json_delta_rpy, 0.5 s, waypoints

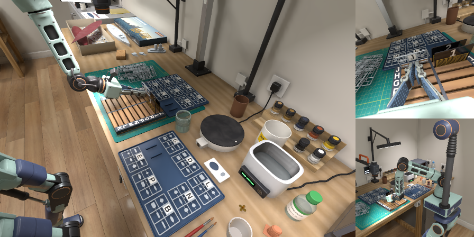R 609 188 827, 89 -1 -46, 0 -100 1, 4. Base. Camera 358 -509 1338, 42 60 -68, 85 -52 6

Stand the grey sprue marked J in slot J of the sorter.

{"arm": {"position": {"x": -6.8, "y": -0.1, "z": 5.8}, "grip": 0.10}, "base": {"forward": 0.2, "left": 0.0, "turn_left": 0.0}}
